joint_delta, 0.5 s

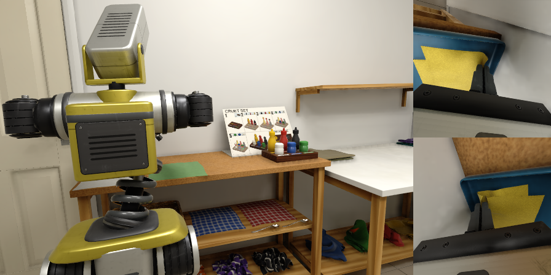R joints 84 1 -95 36 -103 56 -50, 688 -36 30, 47 10 -88, -88 1 -47, 2. L joints 85 20 -96 50 -98 54 -58, 689 157 29, 47 -11 -88, 88 0 47, 2. Torso joints 349. Base. Camera -627 -72 301, 96 -25 -15, -26 -97 -4

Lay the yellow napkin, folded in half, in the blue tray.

R500500500500500499500516 L500500500500500500501516 B500500500
